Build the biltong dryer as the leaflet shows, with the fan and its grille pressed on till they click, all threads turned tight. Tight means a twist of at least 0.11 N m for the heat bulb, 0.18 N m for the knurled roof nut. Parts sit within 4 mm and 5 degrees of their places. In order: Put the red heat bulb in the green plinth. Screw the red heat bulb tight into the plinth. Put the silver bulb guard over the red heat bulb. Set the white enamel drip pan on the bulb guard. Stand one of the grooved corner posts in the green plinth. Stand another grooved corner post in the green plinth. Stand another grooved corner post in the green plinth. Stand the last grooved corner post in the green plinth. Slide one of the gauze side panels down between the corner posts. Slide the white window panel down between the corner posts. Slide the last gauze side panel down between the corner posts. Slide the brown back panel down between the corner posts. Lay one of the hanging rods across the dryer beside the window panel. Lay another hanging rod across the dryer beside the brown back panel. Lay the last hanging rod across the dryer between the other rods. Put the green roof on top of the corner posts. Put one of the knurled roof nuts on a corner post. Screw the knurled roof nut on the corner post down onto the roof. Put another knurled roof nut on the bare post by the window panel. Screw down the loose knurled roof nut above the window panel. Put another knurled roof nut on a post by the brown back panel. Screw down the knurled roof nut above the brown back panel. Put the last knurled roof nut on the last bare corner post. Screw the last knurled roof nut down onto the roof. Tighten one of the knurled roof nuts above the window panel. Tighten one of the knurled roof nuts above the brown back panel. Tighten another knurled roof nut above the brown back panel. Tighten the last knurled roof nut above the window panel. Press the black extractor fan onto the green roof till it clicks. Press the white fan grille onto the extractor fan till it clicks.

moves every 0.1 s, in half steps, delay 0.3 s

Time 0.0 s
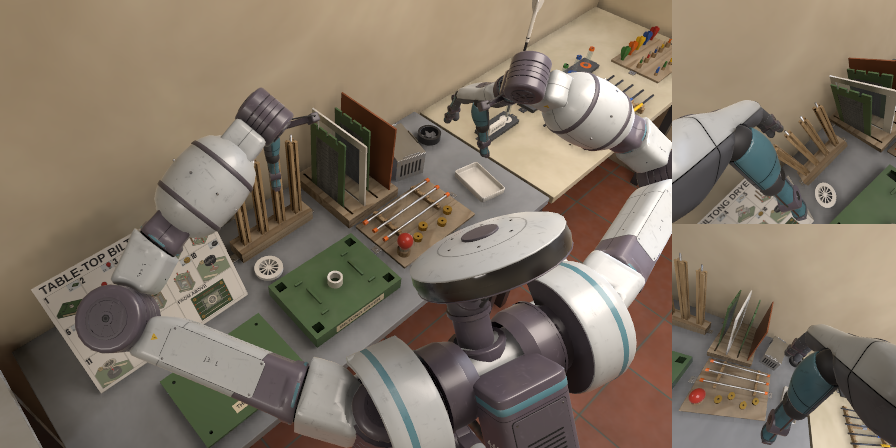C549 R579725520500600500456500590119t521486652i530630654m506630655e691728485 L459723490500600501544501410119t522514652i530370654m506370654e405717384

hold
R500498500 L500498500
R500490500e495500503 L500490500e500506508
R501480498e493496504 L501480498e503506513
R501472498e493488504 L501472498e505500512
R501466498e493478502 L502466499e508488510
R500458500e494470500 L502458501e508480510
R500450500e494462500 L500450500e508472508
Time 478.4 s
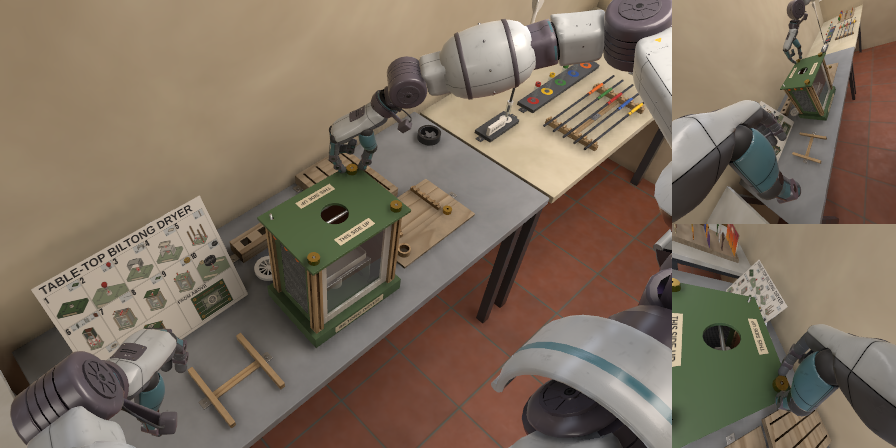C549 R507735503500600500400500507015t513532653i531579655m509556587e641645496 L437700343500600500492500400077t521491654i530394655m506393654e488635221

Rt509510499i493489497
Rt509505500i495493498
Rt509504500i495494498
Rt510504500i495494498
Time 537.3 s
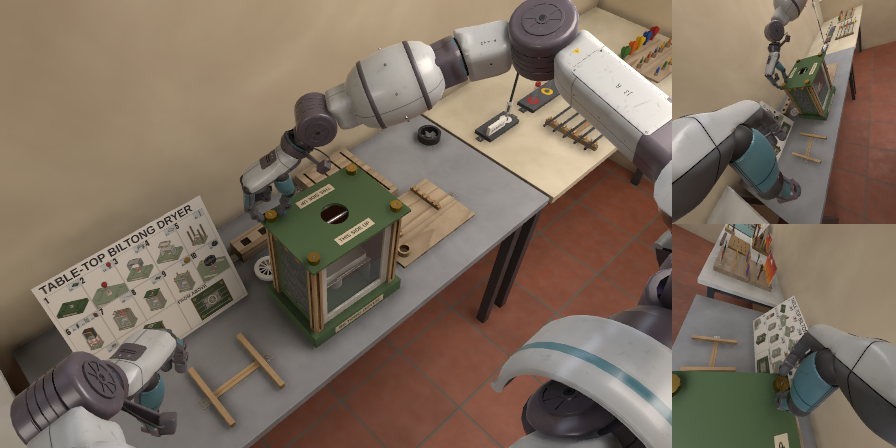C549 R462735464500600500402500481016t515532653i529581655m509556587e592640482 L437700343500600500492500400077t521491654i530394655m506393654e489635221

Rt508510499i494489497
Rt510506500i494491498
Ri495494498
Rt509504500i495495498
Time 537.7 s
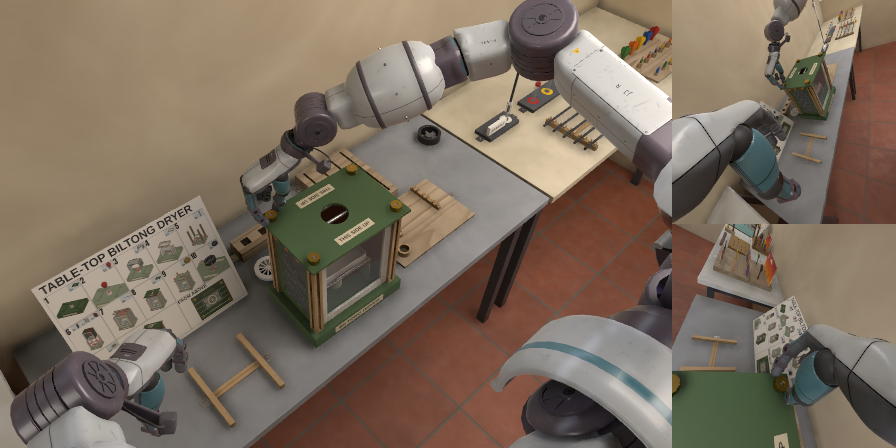C549 R462735465500600500402500481000t504543653i541571655m509556587e592640482 L437700343500600500492500400077t521491654i530394655m506393654e488635221

Rt510504499i495495497
Rt511504498i494495497
Rt512505498i493495497
Rt513506498i493494497
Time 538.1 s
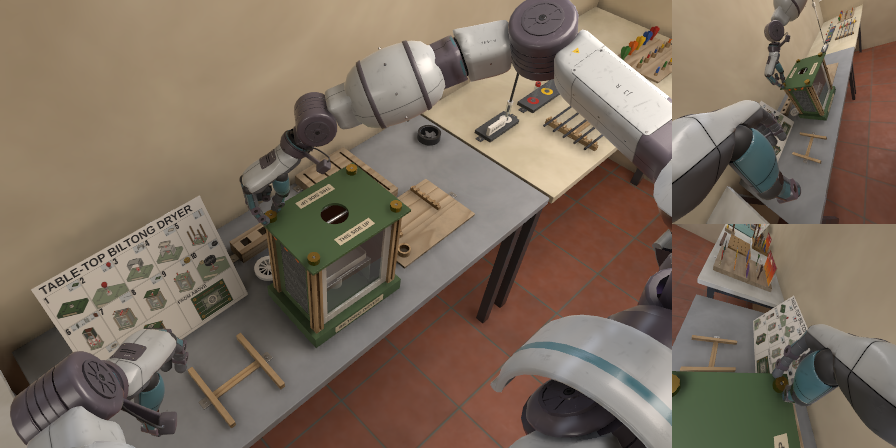C549 R462734465500600500402500481000t507543653i537570655m509556587e592640482 L437700343500600500492500400077t521491654i530394655m506393654e488635221

Rt513507498i494493497
Ri495492497
Rt506499500i496502500
Rt504498500i498504500
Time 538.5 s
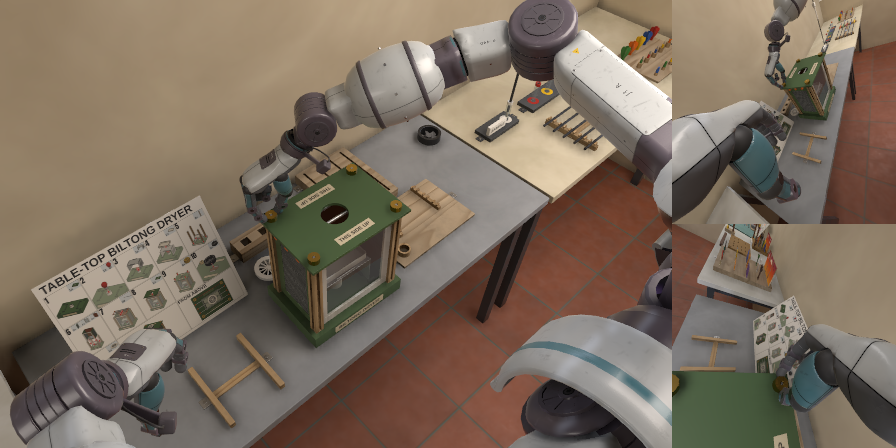C549 R462735465500600500402500481007t513538653i530574655m509556587e592640482 L437700343500600500492500400077t521491654i530394655m506393654e488635221

Rt503496499i500506500
Rt499497499i502504500
Rt492500500i508501500
Rt486505500i514495500
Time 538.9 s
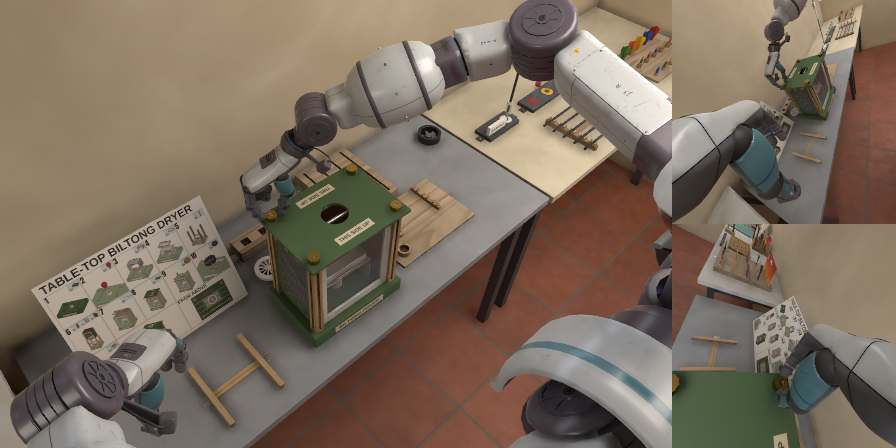C549 R462735465500600500402500481012t519534653i524577655m509556587e593640482 L437700343500600500492500400077t521491654i530394655m506393654e488635221

Rt485509500i515491500
Rt490510500i509491500
Rt498509500i501491499
Rt506510500i495490498
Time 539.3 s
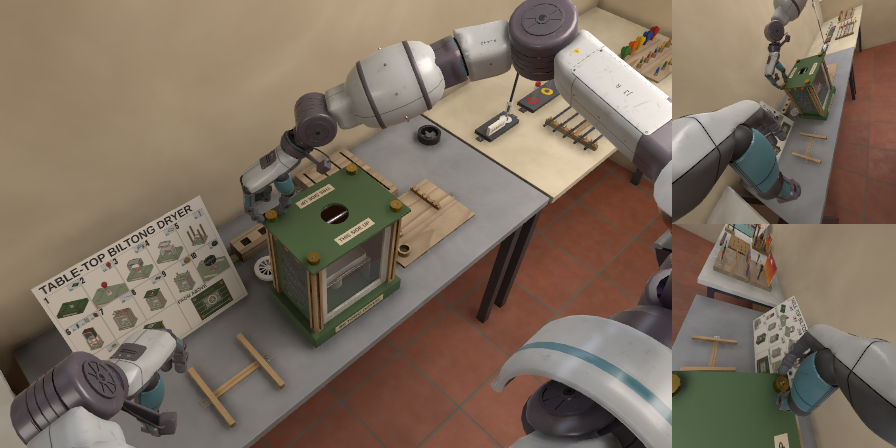C549 R462735464500600500402500481014t512533653i532580655m509556587e592640482 L437700343500600500492500400077t521491654i530394655m506393654e488635221

Rt509510499i494489497
R500502500t509505500i495494498
hold
Rt510504499i495495497
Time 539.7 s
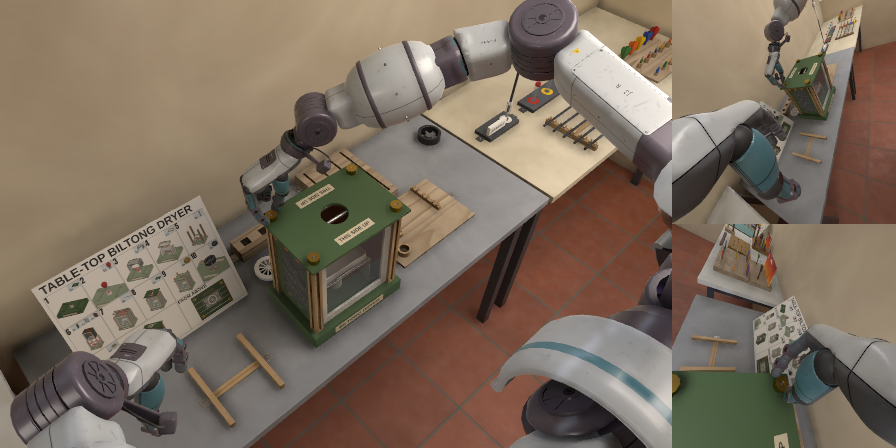C549 R462735465500600500402500481000t505544653i539569654m509556587e592640482 L437700343500600500492500400077t521491654i530394655m506393654e488635221

Rt511504498i494496497
Rt512504498i493496497
Rt513505498i493495497
Rt513506498i493494497
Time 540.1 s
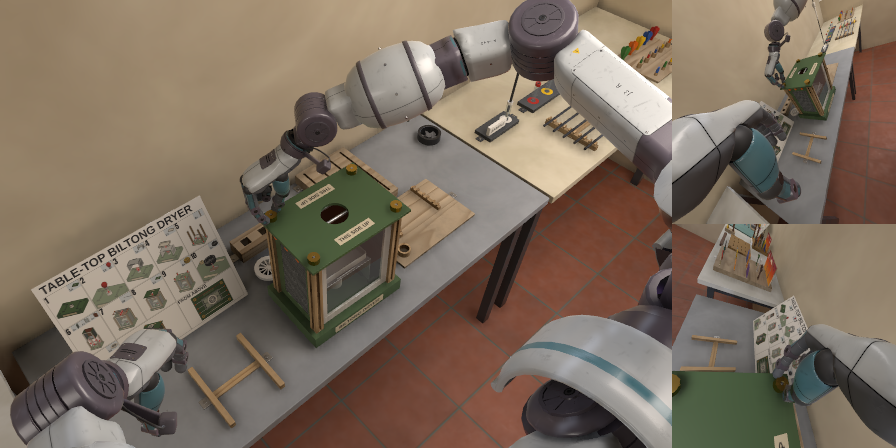C549 R462735465500600500402500481000t507543653i537570655m509556587e592640482 L437700343500600500492500400077t521491654i530394655m506393654e488635221

Rt513508498i494493498
Rt512509498
Rt507498500i497503500
Rt504496500i499506500
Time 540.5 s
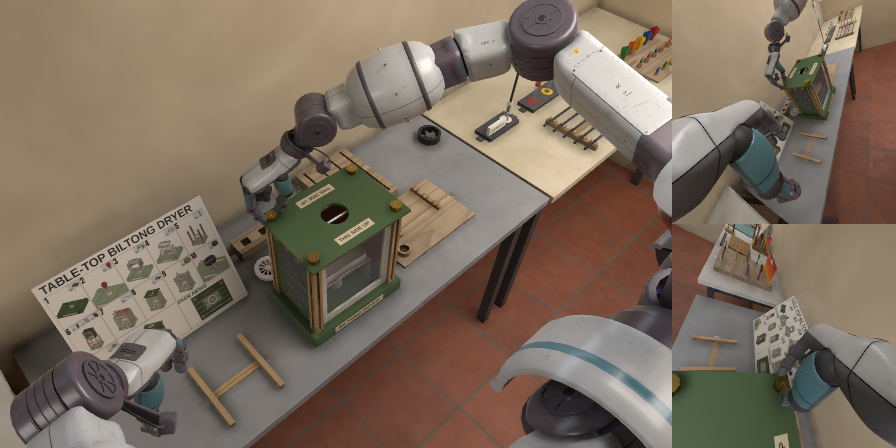C549 R462735465500600500402500481007t512537652i529574654m509556587e592640482 L437700343500600500492500400077t521491654i530394655m506393654e488635221

Rt502496500i501506500
Rt496498500i506503500
Rt488503500i512498500
Rt484508500i515493500
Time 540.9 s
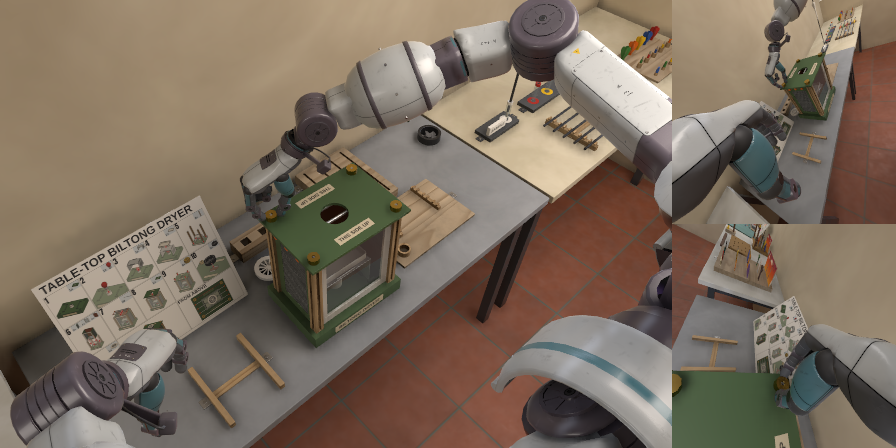C549 R462735464500600500402500481013t519534653i524578654m509556587e593640482 L437700343500600500492500400077t521491654i530394655m506393654e489635221

Rt486510500i512491500
Rt495509500i504491500
Rt503510500i497490499
Rt509510499i494489498
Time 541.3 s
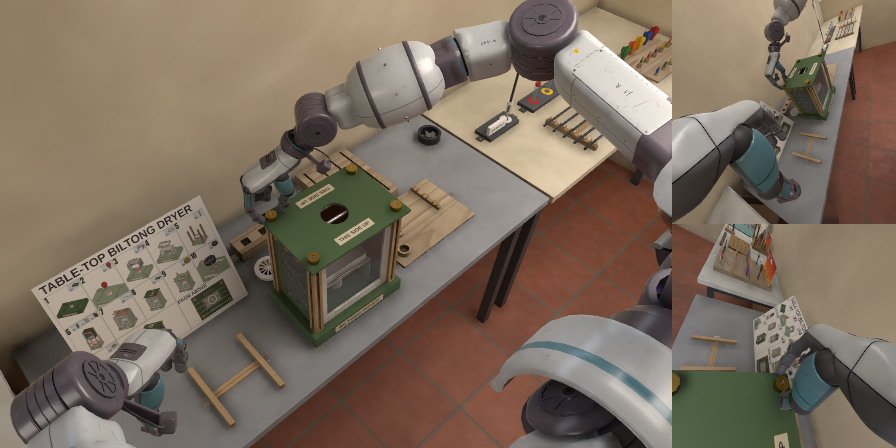C549 R462735465500600500402500481012t509535653i536578655m509556587e592640482 L437700343500600500492500400077t521491654i530394655m506393654e488635221

Rt510506500i494491498
Ri494492497
Rt510505499i494492496
Rt510504499i493492496
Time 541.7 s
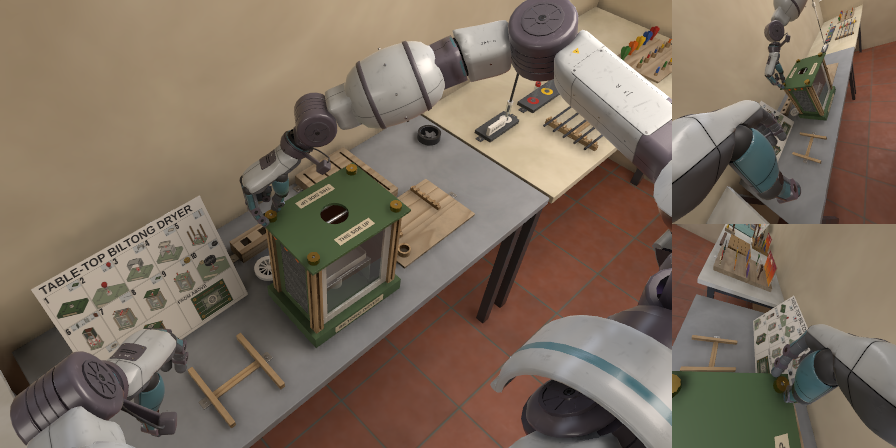C549 R462735464500600500402500481000t504544653i540571655m509556587e592640482 L437700343500600500492500400077t521491654i530394655m506393654e489635221

Rt512504498i493492496
Rt513505498i492492496
Rt514505498i492491496
Rt515507498i493490496
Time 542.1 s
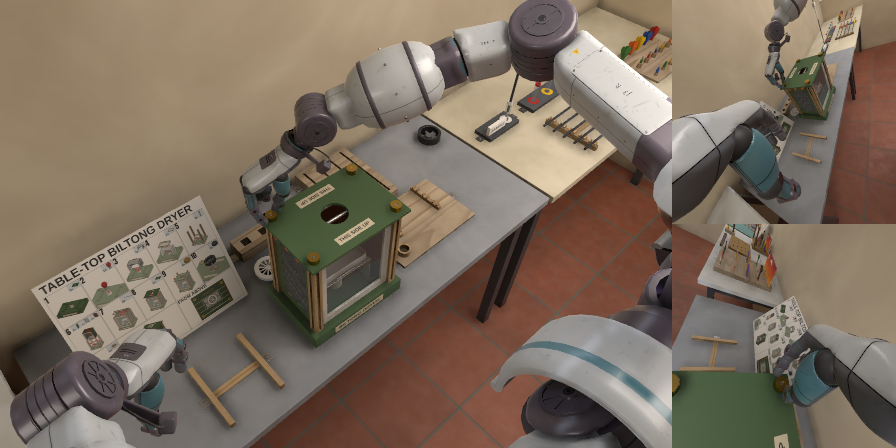C549 R462735465500600500402500481002t507542653i537574656m509556587e592640482 L437700343500600500492500400077t521491654i530394655m506393654e488635221

Ri494489496
Rt511509498i497488496
Rt510504499i498492497
Rt510497501i499499499
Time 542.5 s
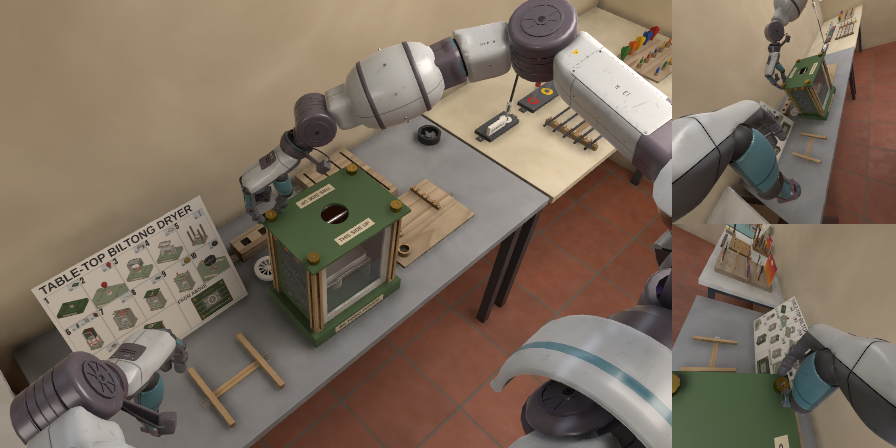C549 R461735464500600500402500480010t511537652i528579656m509556587e593641482 L437700343500600500492500400077t521491654i530394655m506393654e488635221

Rt510495501i499501499
hold
hold
hold
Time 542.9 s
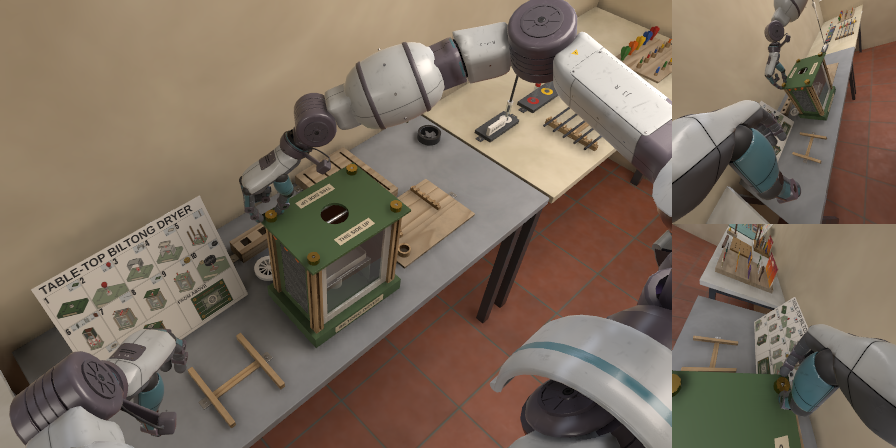C549 R461735464500600499402500480014t515534652i525581656m509556587e593641482 L437700343500600500492500400077t521491654i530394655m506393654e488635221

hold
hold
Rt501501501i499502500m500499505
hold
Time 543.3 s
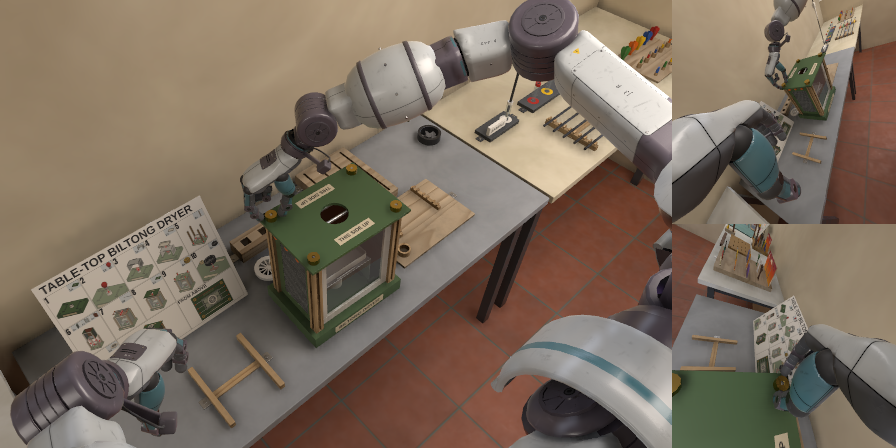C549 R462735465500600500402500481017t521531652i524582655m509556587e593640482 L437700343500600500492500400077t521491654i530394655m506393654e488635221

Rt500500501i498504500m500500503
Rt500499500m500500502
hold
R500492500
R500480500
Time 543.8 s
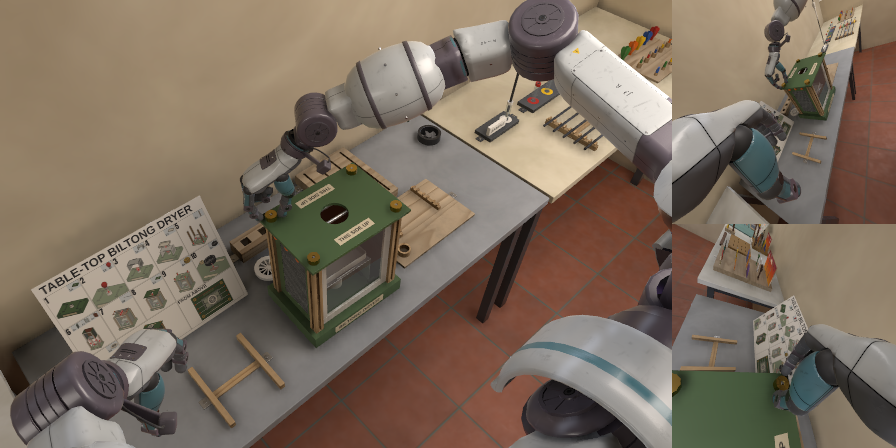C549 R462735465500600500402500481017t522532653i523583655m509555592e592640482 L437700343500600500492500400077t521491654i530394655m506393654e488635221

R500462500
R500452500
R500454500
R500464500e503476497
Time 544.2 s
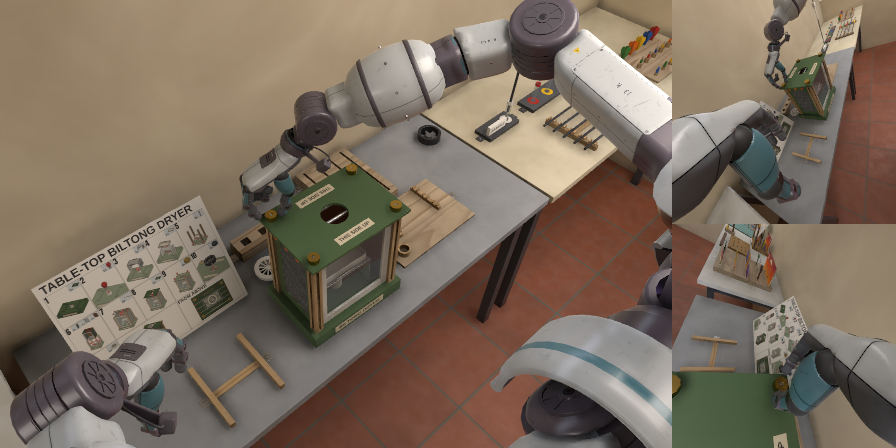C549 R462734465500600500402500481019t521531653i522586655m509555593e593639482 L437700343500600500492500400077t521491654i530394655m506393654e488635221

R500482500e501484498
hold
hold
hold
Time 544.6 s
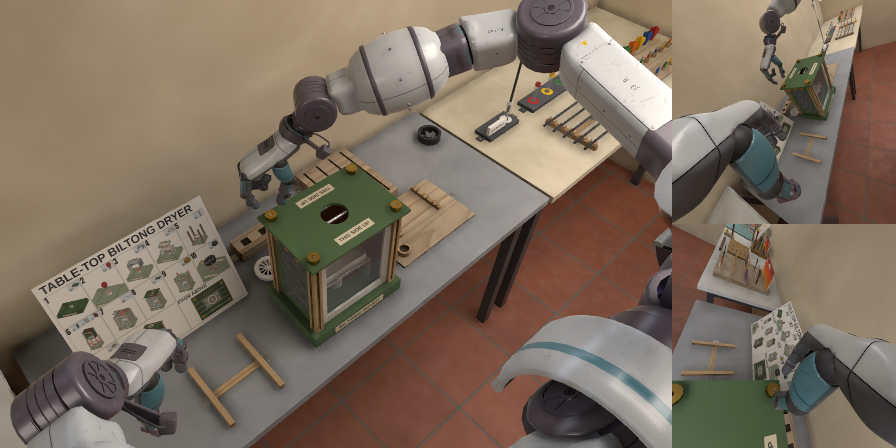C549 R462724464500600500402500481019t521531653i522586655m509555593e594635482 L437700343500600500492500400077t521491654i530394655m506393654e488635221

hold
hold
hold
Rt500497501i500504501m499500503
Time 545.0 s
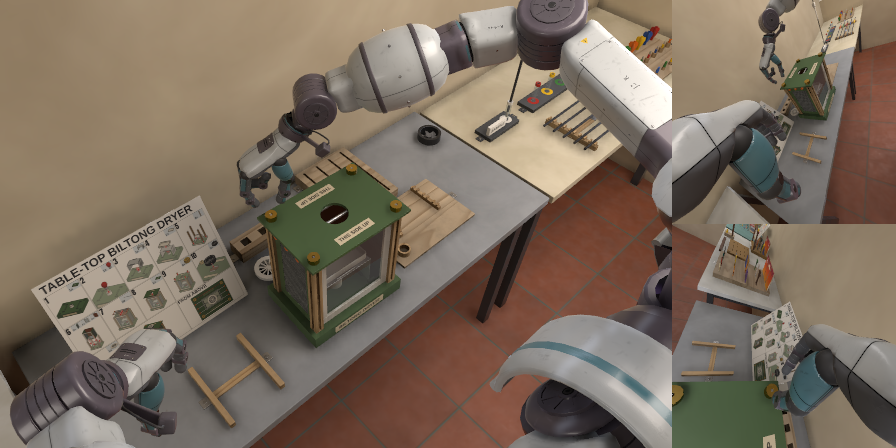C549 R462724465500600500402500481019t521531653i522586655m509555593e594634482 L437700343500600500492500400077t521491654i530394655m506393654e489635221

R500500500t500485502i500516502m499500519
Rt500470502i503530502m498521546
Rt500463498i507536498m499560555
Rt500470496i510526496m500571539
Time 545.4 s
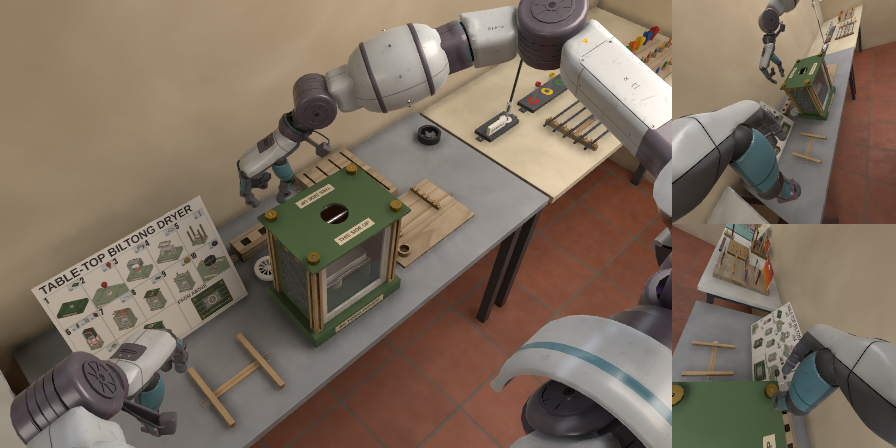C549 R462724464500600500402500481022t521529654i522588655m508554595e594634482 L437700343500600500492500400077t521491654i530394655m506393654e489635221

Ri508514496m502547514
Ri505508498m502525501
hold
hold
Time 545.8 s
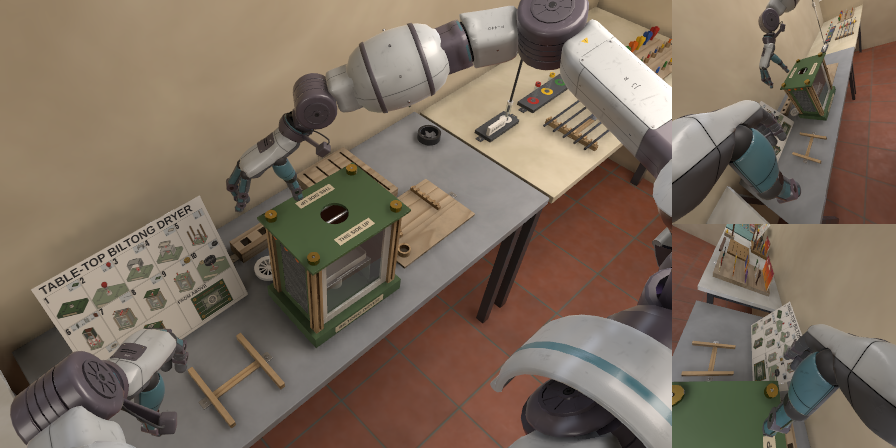C549 R462724464500600500402500481109t521490653i530622656m507616655e594634482 L437700343500600500492500400077t521491654i530394655m506393654e489635221

hold
R502500499t500503501i500499500
R509500490500494500500t500509502i500496501m500496500
R521502476500488500500t500512502i500493501m500493500
R538506456500478500500t500512500i500491500m500490500
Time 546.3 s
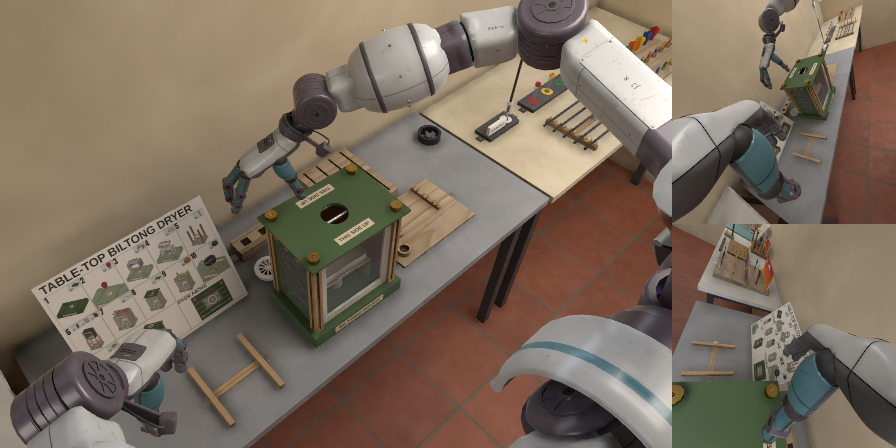C549 R462724464500600500402500481119t521486652i534629654m509630655e594634482 L437700343500600500492500400077t521491654i530394655m506393654e489635221

R554508437500468500500t500510500i500490500m500489500e535512517
R568510421500460500500t500509500i500490500m500489500e540518521
R577510411498454499500t500509500i500490500m500489500e542524521
R577514412499456498500t500510500i500489500m500489500e536530520
